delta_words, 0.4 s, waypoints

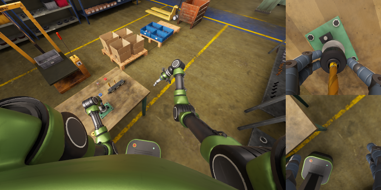R 180 707 543, -3 99 13, 97 0 25, 126, tips 0 -75 146, 12 74 147, -12 74 147. L -386 827 357, 0 100 0, -24 0 97, 47, tips 0 35 146, 12 -30 147, -12 -29 147. Camera 919, 0 86 51, 100 0 0

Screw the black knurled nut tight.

R right 0 tipaway 0 L down 1 cw 46 close 20t500480494i500515496m500515496
